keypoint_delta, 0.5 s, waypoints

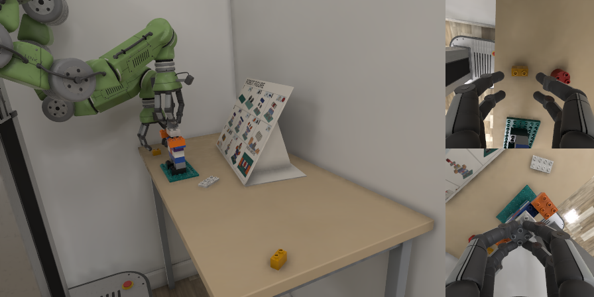R -177 188 916, -1 100 0, -35 -1 -94, 6, tips 19 -9 146, 18 12 145, -18 10 146, -18 -10 146. L -283 317 1093, 0 100 0, 87 0 49, 51, tips 18 33 147, 18 -33 147, -18 -33 147, -18 33 146. Base. Camera 363, -2 31 95, 100 8 0

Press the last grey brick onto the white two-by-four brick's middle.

R500507500498500495502500505t498518491i502474486m502473485r502527485 L500500500496500498504500502t500500500i500500500m500500500r500500500 B500500500
